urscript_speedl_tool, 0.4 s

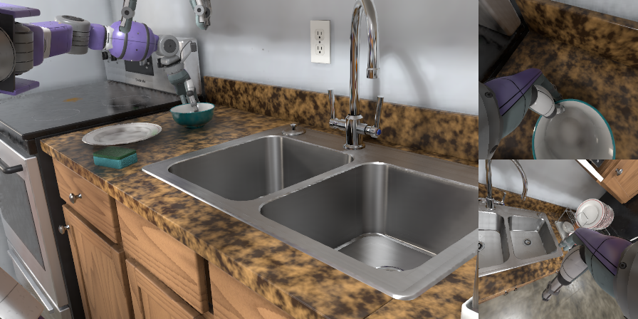R -111 31 724, 0 100 0, 99 0 -12, 96, tips 15 -12 123, 21 106 124, 4 106 125, -13 107 122. L -164 344 1524, 28 83 -48, -6 -48 -87, 0, tips 15 -38 124, 22 -51 126, 4 -52 124, -13 -49 122. Camera 1261, -2 32 95, 100 7 0

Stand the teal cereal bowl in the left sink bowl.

speedl(in_tool([0.000, 0.000, 0.000, 0.00, 0.00, 0.00]), a=5) # right
rq_move(0) # right
set_thumb([0.000, 0.000, 0.000]) # right
set_index([0.000, 0.000, 0.000]) # right
set_middle([0.000, 0.000, 0.000]) # right
set_ring([0.000, 0.000, 0.000]) # right
speedl(in_tool([0.009, 0.017, -0.027, 0.00, 0.00, 0.00]), a=5) # left
rq_move(254) # left
set_thumb([0.000, -0.007, -0.002]) # left
set_index([-0.001, 0.004, -0.001]) # left
set_middle([0.000, 0.000, 0.000]) # left
set_ring([0.000, 0.000, 0.000]) # left
